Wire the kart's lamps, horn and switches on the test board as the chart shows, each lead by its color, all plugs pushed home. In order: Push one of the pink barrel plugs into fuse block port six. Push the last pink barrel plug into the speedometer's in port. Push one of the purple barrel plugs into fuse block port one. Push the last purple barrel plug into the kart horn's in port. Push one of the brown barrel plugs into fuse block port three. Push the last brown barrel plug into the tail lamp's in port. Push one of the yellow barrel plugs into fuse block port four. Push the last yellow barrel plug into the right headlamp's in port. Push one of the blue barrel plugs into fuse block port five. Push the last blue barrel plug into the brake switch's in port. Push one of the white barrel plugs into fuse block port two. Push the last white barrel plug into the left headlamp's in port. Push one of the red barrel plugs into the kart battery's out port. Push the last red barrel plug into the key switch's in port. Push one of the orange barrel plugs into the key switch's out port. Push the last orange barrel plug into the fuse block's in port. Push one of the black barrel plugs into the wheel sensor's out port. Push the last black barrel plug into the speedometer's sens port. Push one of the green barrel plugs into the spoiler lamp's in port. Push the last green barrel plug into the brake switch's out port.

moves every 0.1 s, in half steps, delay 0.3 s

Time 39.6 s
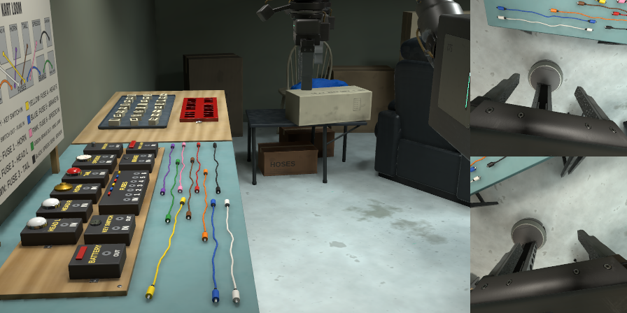C518 R556555644500600500506500600110e616474666 L535551528500600500506500600110e580459481

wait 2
R502498502
R503498509500502502500
R506496515499504504500
R509496520497504506500e526506513
R512496526497504506500e534506514
R513496531497506508500e542508517
R517496533496508510500e547514522
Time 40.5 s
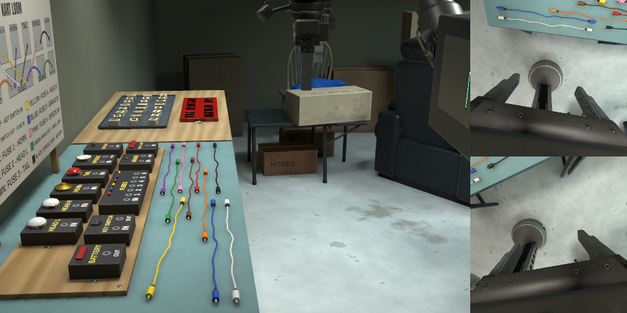C518 R557554646498600500507500600110e619475667 L534552528500600500506500600110e580459481

R518498536494508511500e553518525
R522500538492508511500e556522528
R523504542492508511500e558528528
R524508540492508513500e560536530
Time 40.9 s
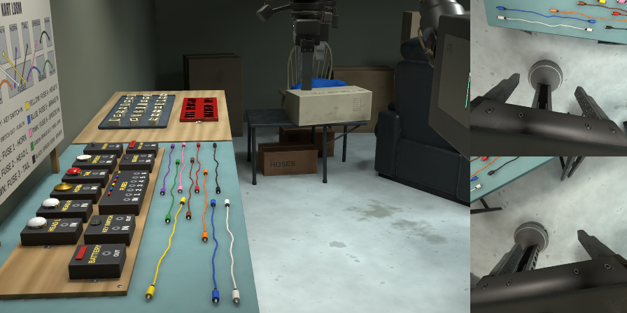C518 R559554651494600498511503599110e625476670 L534551528500600500506500600110e580459481

R524514538490508512500e559544532
R523518534487506514500e561548533
R521524530487504514500e557556534
R518530523486502514500e553564533
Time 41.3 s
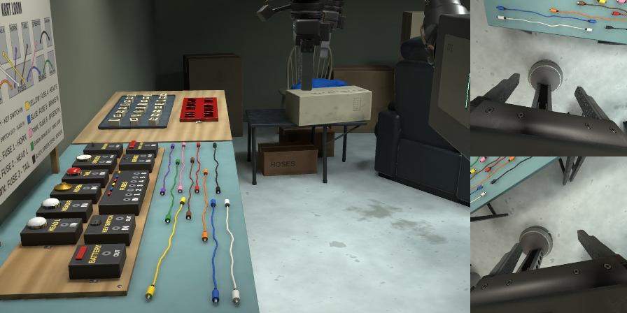C518 R564555660484598492516511598110e639484677 L535552528500600500506500600110e580459481

R513534516486500514500e547570534
R507538509484500513500
R500540500483496515500
R495544491483494515500e521584530
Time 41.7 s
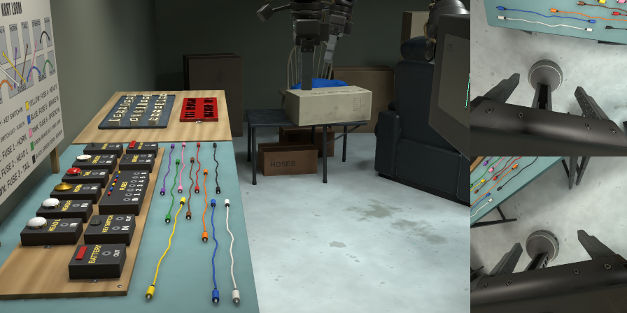C518 R568560665475595483517522596110e650496684 L535552528500600500506500600110e580459481

R489544482485490516500e511586528
R480544472486488514500e497586528
R472542463487484514500e486582526
R465536456487482514500e476580524
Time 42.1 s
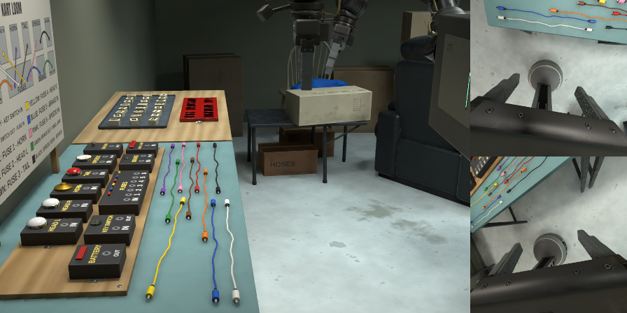C518 R568568665466590472511534593110e655512690 L535551528500600500506500600110e580459481

R460530449489478516500e464574518
R459526442491476517500e457570515
R456520436495476515500e447558513
R456512434497474516500e442542508
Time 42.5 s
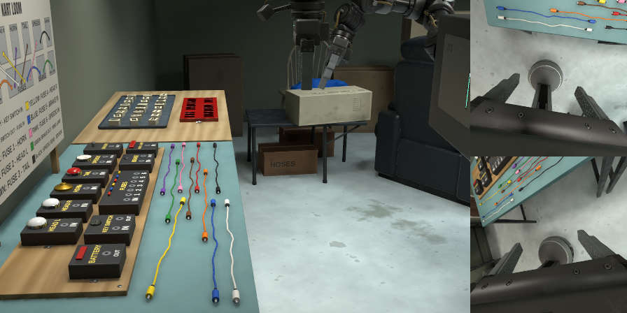C518 R562575658461583460497542591110e650527694 L535551529500600500506500600110e580459481

R457508432500472514500e436532507
R458502434502472514500
R460498435506474515500
R462492437508474515500e434504497 Le498500500
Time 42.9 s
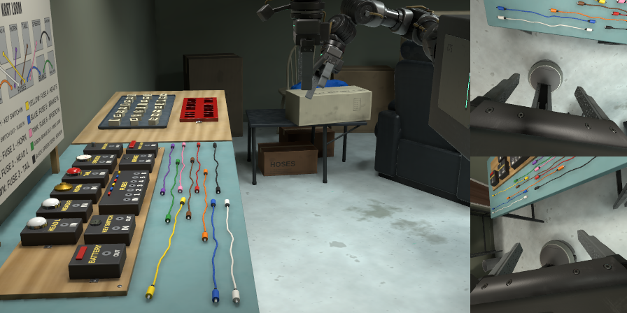C518 R554579646460577450477544587110e639537696 L535551529500600500506500600110e580459481

R467490442510474514500e436492495
R467486444511472516500e438482494
R468484446516474515500e437472491
R475486457514480513500e449474489
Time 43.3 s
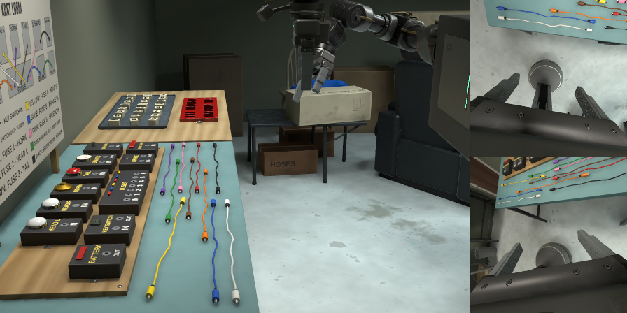C518 R547579635462575447459538583110e627539696 L534552528500600500506500600110e580459481

R480482462516480513500e453466488
R483484469516482513500e460464487
R486484477516484511500e465464488
R487486482515486509500e472460487
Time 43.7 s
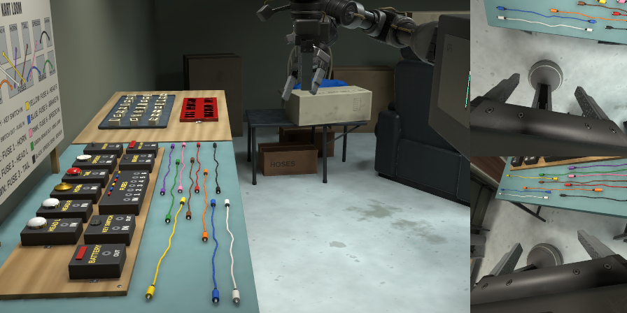C518 R541576625464577448442526578110e616533694 L534552528500600500506500600110e580459481

R488486486515488509500e478462488
R488484488515490509500e481464491
R491488490513492508500e484470489
R495490495511492506500e488474490
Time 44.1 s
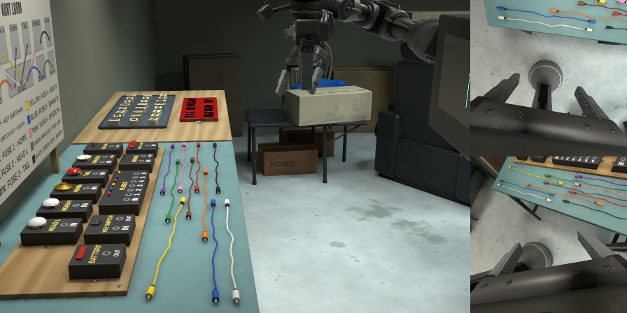C518 R538573620464580452433513573110e610526692 L535552528500600500506500600110e580459481

R494490497509494506500e493476493
R496492499508496503500e493480493
R496494499506498503500e495486495
R498496498504498503500e496494497
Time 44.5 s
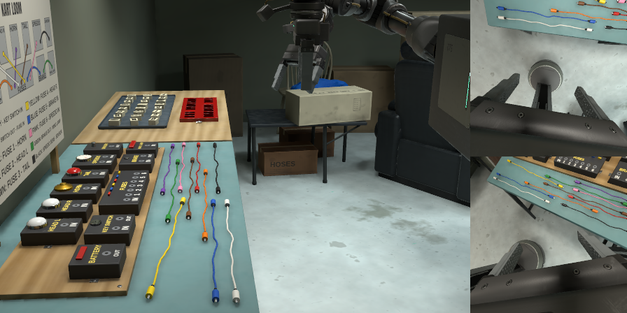C518 R536571619463582457428504570110e607520690 L535552528500600500506500600110e580459481

Re500494498
hold
hold
hold
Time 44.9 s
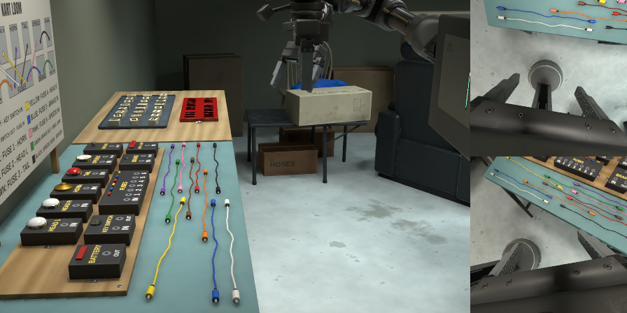C518 R535570619462583459427500569110e607519689 L535551528500600500506500600110e580459481

R500500500500500500460 L501502496502482498460e484508477
R500500500500500500460 L500504490506460499460
R500500500500500500460 L499510484511434496460e460522436
R500500498500500500460 L498512477513416494460e454530425
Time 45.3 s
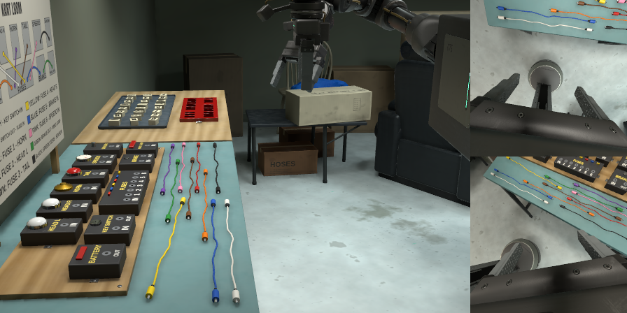C518 R535570619461583459427500569110e607518689 L535551528500600500505500600110e579460480

R500500498500500500460 L498514475514404490460e454534421
R500500498500500498460 L498512477512402490460e466532427
R500500500500500498460 L499512480512402488460e472530435
R502500502500500500500 L499512480511402486473e476530435
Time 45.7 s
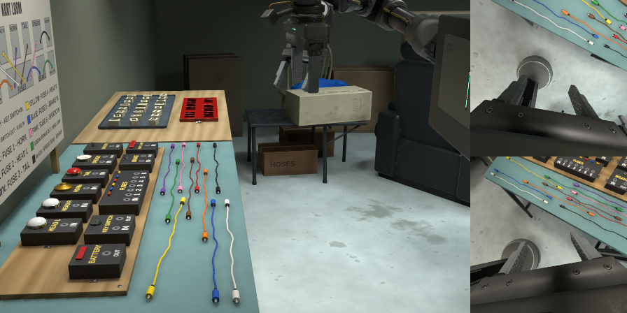C518 R535570619461583459427500569070e607518689 L534553525501600508460494592070e571465466

L500514478511402482500e480532436
L498514477511402482500e484532438
L498514477512400480500e486534439
L498512477512400478500e488532439
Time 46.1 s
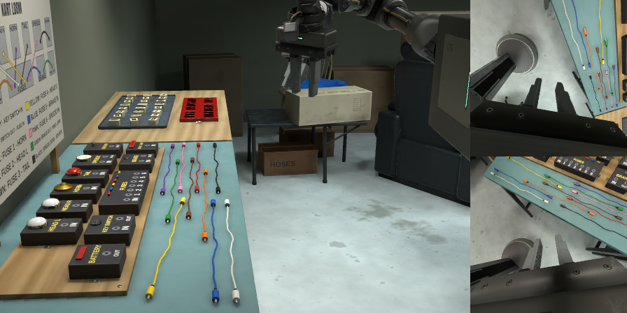C518 R535570619462583459427500569023e607518689 L534556521502599516412494548023e566471454

L500512478512402476500
L499510480510404475500
L497512479511402473500
L497512479511402471500
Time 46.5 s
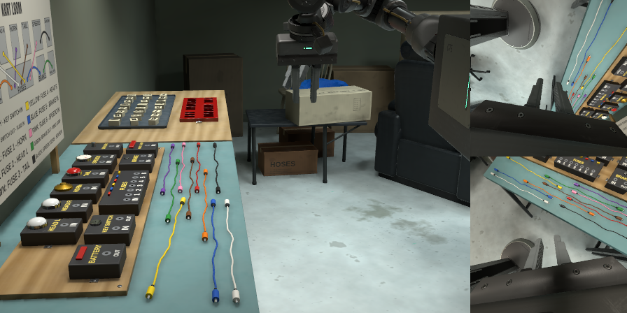C518 R535570619462583459427500569023e607518689 L533558517502597526402507484023e564477442

L498514477513402470500e503534448
L496512477514402468500e506530450
L498512475514404468500
L498512477512404465500
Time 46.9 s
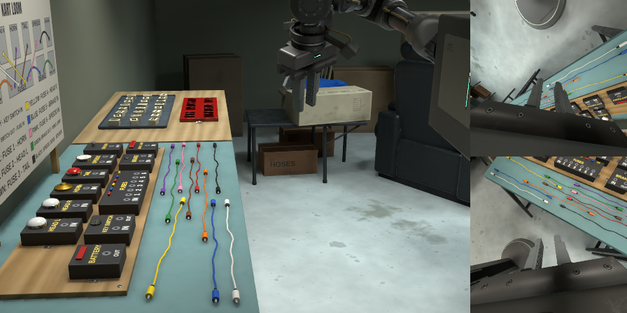C518 R535570619462583459427500568023e607518689 L533560514500595533428523435023e563482434

L498514477514404464500
L495512479515404462500e509530457
L496512477516404462500e513528458
L496510477516406462500e515526462
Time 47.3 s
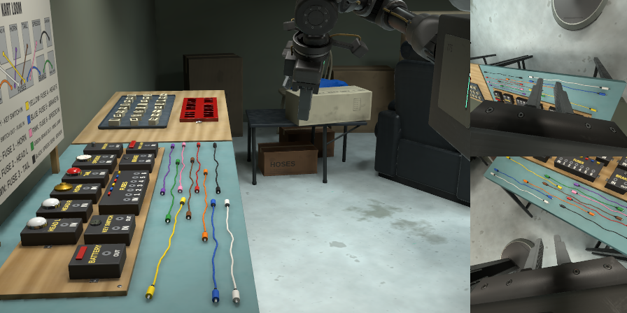C518 R536570619462583459427500568023e607518689 L532563509497592540487539409023e564489425

L496512475517406460500e515530460
L496512475517404458500e515530462
L496512475519404457500e516528464
L496512477519406457500
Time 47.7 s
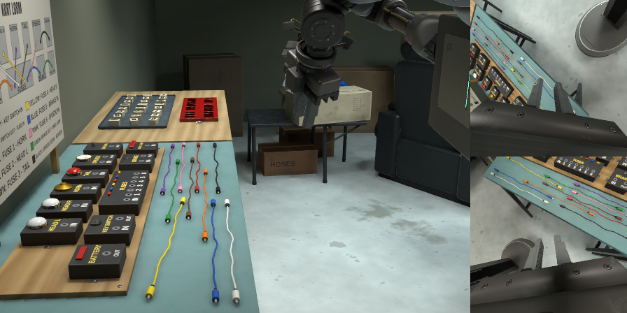C518 R535570619462583459427500568023e607518689 L531565504491588547560542432023e566496415

L494512477521406457500
L496512477521410459500
L497510479520424465500
L498508486514444474500e513510482
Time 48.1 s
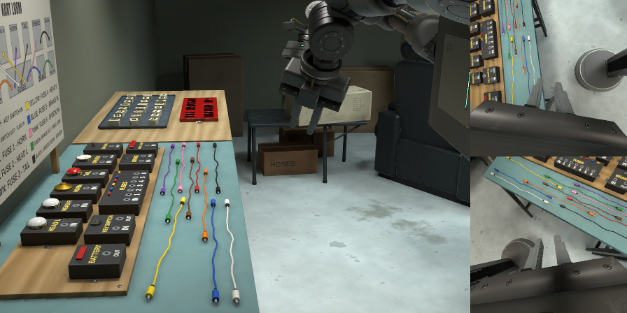C518 R535570619462583459427500568023e607518689 L530568500485585550596524488023e569501408

L497504491509468485500
R500500500
hold
hold
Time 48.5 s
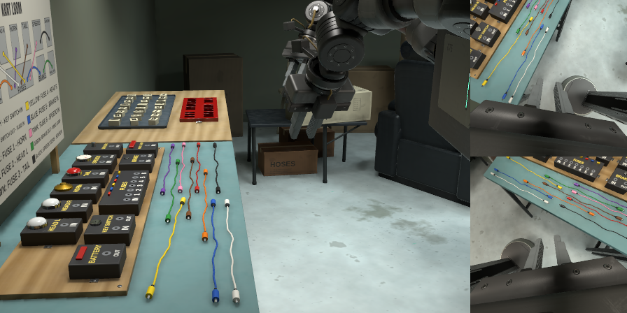C518 R535570619462583459427500568023e607518689 L530570496480583552594501535023e572504404

hold
hold
hold
hold
B500500497
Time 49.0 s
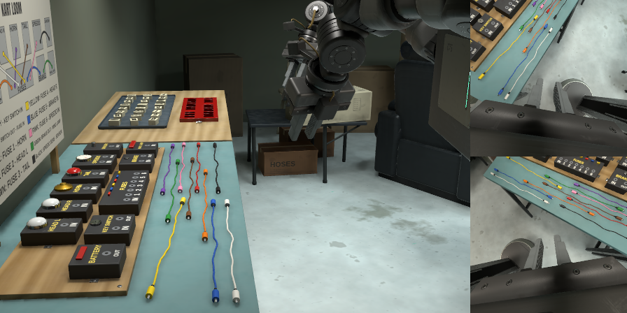C518 R535570619462583459427500568023e607518689 L529570496479583552593500537023e572505404

B499500486
B497500471
L501500504 B496500455
R503500505 B495500442
R503500505 B494500432
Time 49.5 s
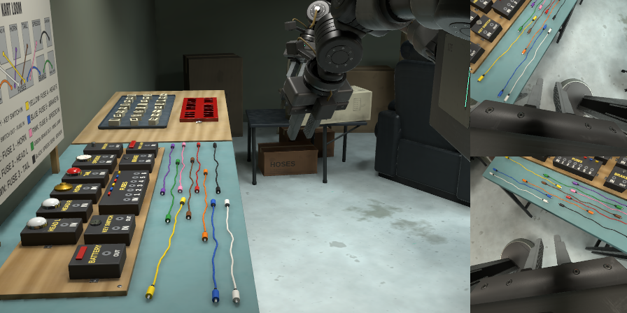C518 R539570622460583461430500571023e613518691 L528570500481583553594500534023e567505407

R503500505 B494500426
L500498500 B494500423
L500498500 B493500423
B493500427
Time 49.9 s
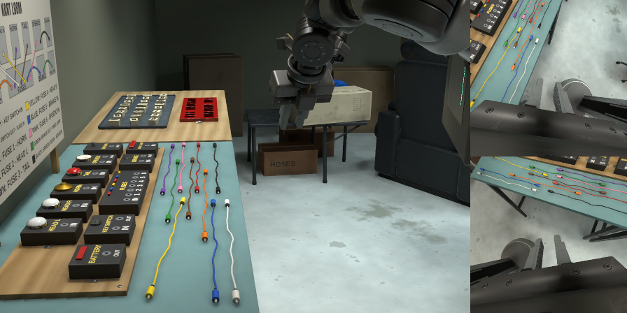C518 R559570641454583468444500583023e644518694 L526570523491583555599500516023e548505424

B494500435
B496500446
R496500497 B497500460
L497502495 B498500476
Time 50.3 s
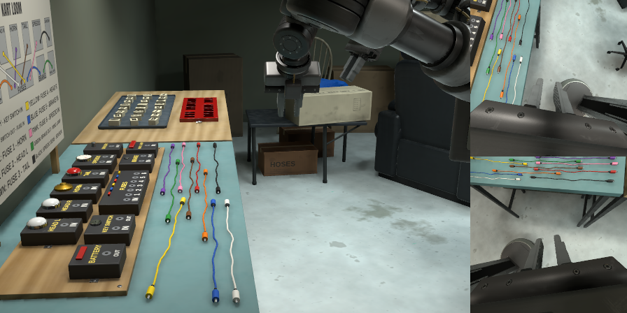C518 R586570657448583479462500592023e680518691 L529569548502583556600500496023e529504447

R494500497 B500500489
L499500494 B508500488
R496500497 B521500476
R497502504 L497502506 B534499459
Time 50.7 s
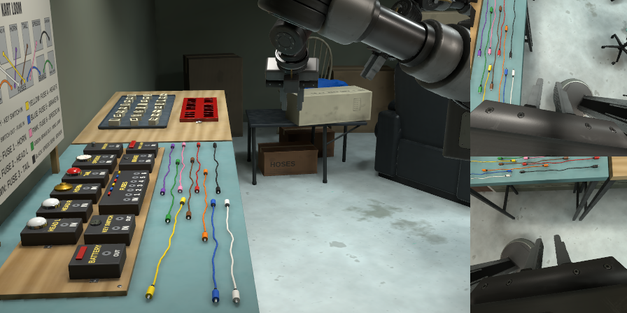C518 R597570662446583483470500595023e693518688 L531570557507583555599500487023e523505457

B546498444
B554497434
L499502508 B558497430
R504500501 B559496427
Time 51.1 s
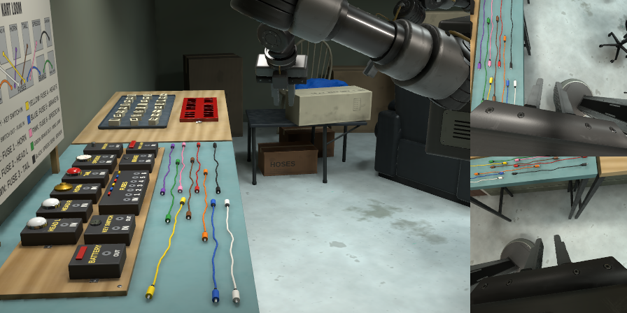C518 R601569674445583489480500598023e699518690 L524569577513583555597500477023e505505478

R504498499 B557496428
B551497437
B542498450
R501498496 B531499462
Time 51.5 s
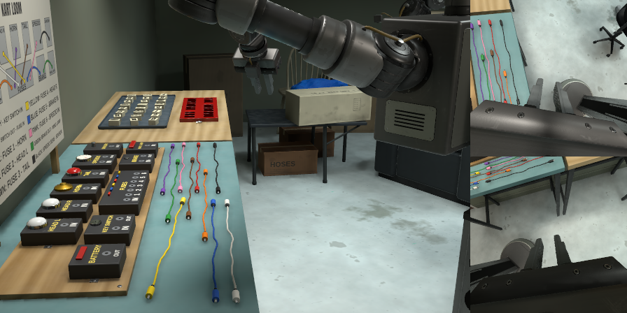C518 R612570697444583500501500600023e712518692 L517570618524583551590500457023e478505525

L501496492 B517499478
B507500495
R499496492 L500496488 B505500511
L499498492 B510500525
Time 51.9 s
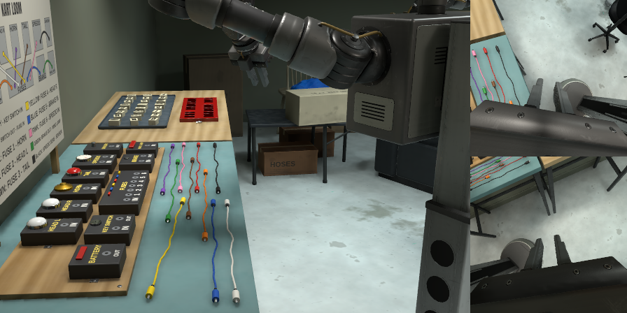C518 R619570710444583506512501599023e719518693 L517570642530583547585500447023e468504553

B516500538
R491504507 L493504507 B521501550
B526501562
L497500495 B531502571
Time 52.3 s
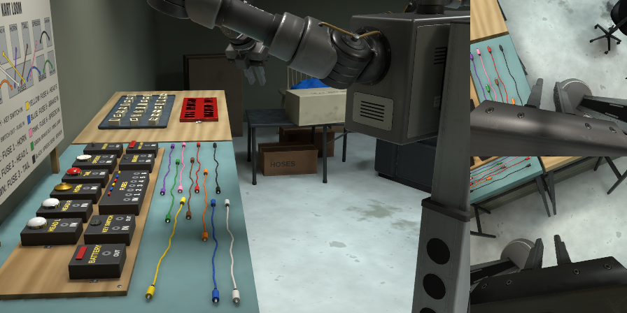C518 R612569710444583505508500600023e713518698 L513569638527583549587501451023e467505549

R497498495 B533502576
B534502581
B535502582
B536503583
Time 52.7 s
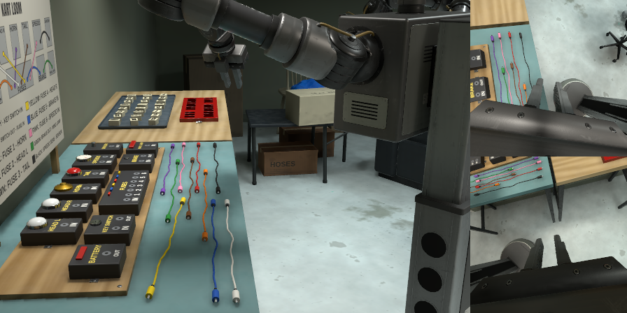C518 R574570716444583493487500599023e674518726 L492570625517583553595500470023e466505527

B534502580
B532502574
B529502566
B525502558
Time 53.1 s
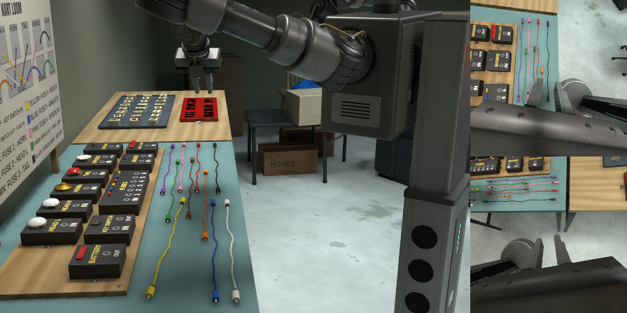C518 R532570714448583480465500594023e628518745 L473570606504583556600500492023e471505504

B519501546
R504498501 L504498503 B514501532
B509501519
R506498503
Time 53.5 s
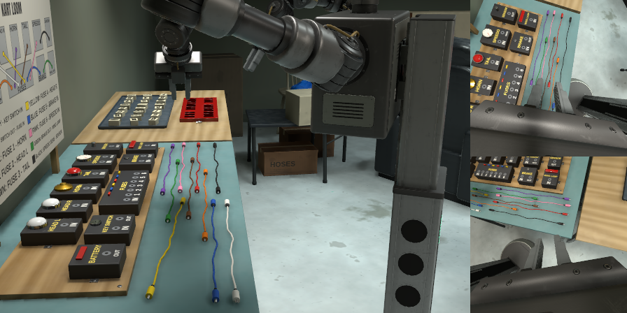C518 R503570705452583472450500587023e592518752 L462570589495583556600500509023e477505489

R506500503 L502498502
hold
hold
hold
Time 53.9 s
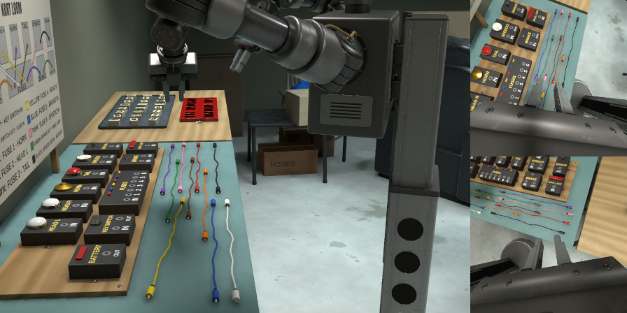C518 R497570703453583470447500585023e584518753 L461570585493583556599500512023e479505486

hold
hold
L502500500
hold
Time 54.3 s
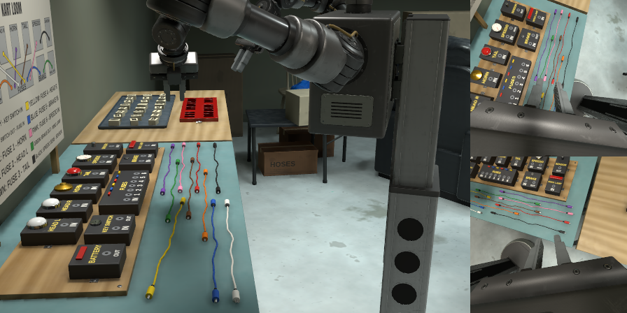C518 R498570703453583470447500585023e585518753 L461570586493583556599500512023e478505486

hold
hold
R500502500 L500504500 B500500500
R500514500e500514500 L500514500e500514500
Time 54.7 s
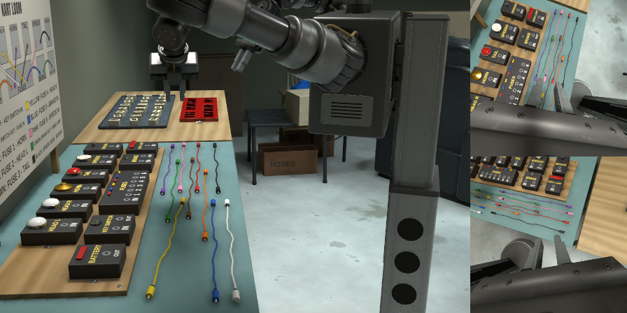C518 R498570703452583470447500585023e585518753 L461570586493583556599500512023e478505486

R500530500e500530500 L500528500e500530500
R500540500e500542500 L500538500e502540500
R500534500e500536500 L500534500e502536500
R500520500e500522500 L500522500
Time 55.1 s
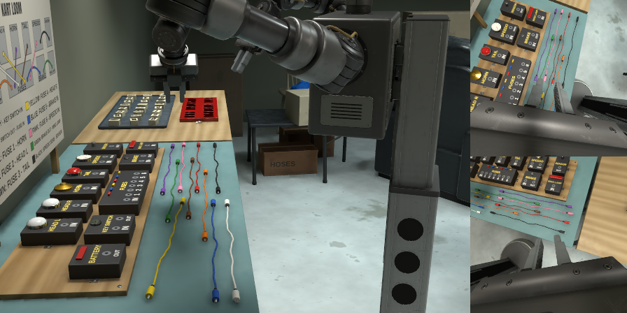C518 R498572703452583470447500585023e585519753 L461572586493583556599500512023e478505486

hold
hold
R496504487500496500500 L505506493502504500500
R489510472500492500500 L513514484502508500500
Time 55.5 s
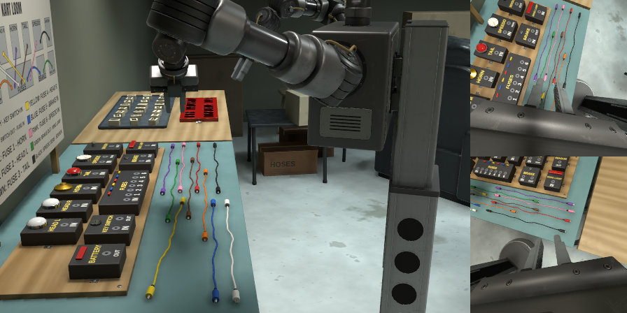C518 R498577703453583470447500585023e585526753 L461577586493583556599500512023e478512486

R479518444500482502500 L524526466504514499500
R469526418498474502500 L535538449506520499500
R463534396497468504500 L541548436508526499500
R460536388497466504500e403488476 L546552433510528500500
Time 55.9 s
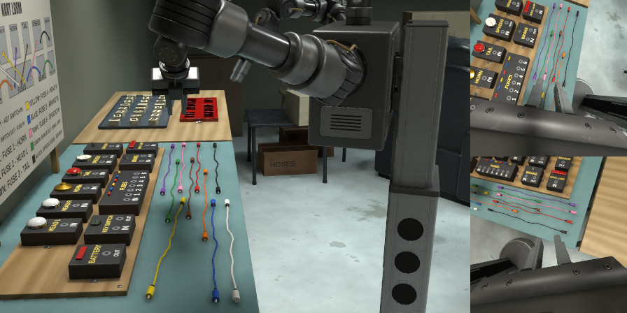C518 R496579699454583468443500582023e581525753 L463579583496582557600500507023e479515482

R458538388497464504500 L545550435510528500500
R458536388498464502500 L542546440508526499500
R460538388498464502500 L534534455506520499500
R460538388495464503500e389512447 L521522471504512499500
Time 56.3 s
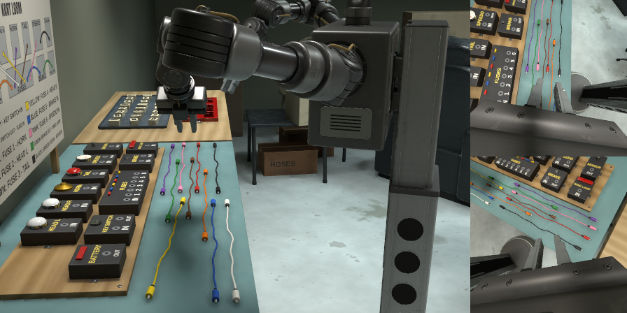C518 R488586678461581457426500567023e563523748 L471589571506578562599500490023e487528468

R458538388495464503500e392514441 L510510488
R458538388495464503500e394518433
R458538388496464501500e397522428
R460536390496464501500
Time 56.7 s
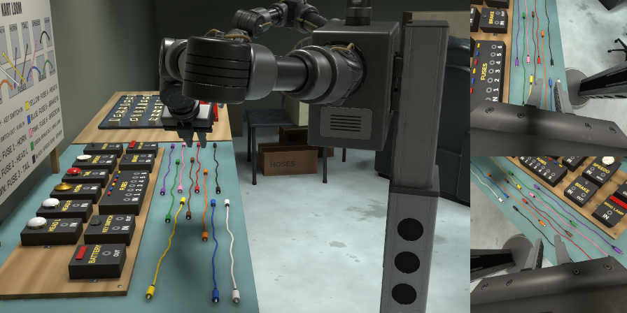C518 R480593656472580447412500548023e541525739 L476594564513576564598500480023e493534462

R460536388496464501500 L500500500
R462538390498464502500
R461538392498464502500
R463540396496466501500e428530399
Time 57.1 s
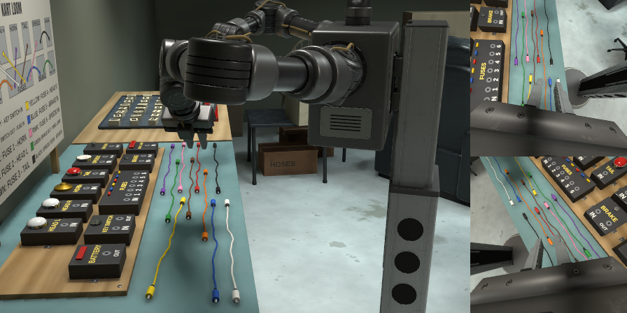C518 R472600635485579440403501525023e521530724 L476594564513576563598500480023e493534462

R467548407496472501500e439534403
R472558422498478502500e451538415
R479566442498484502500e464542427
R485570459500490502500e475548445
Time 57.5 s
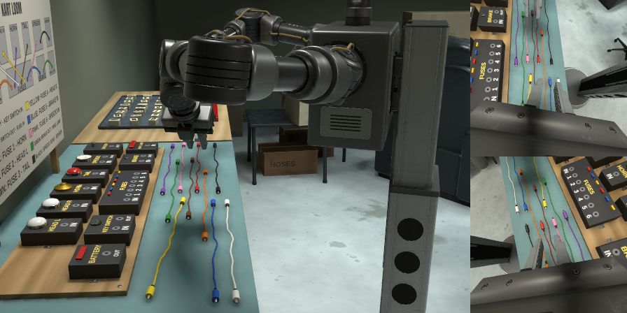C518 R465609615499577436400501502023e506536705 L476594564513576563598500480023e493534462

R488562474500494502500e480542460 Le502494502
R493546481
R495522491500498500500
hold
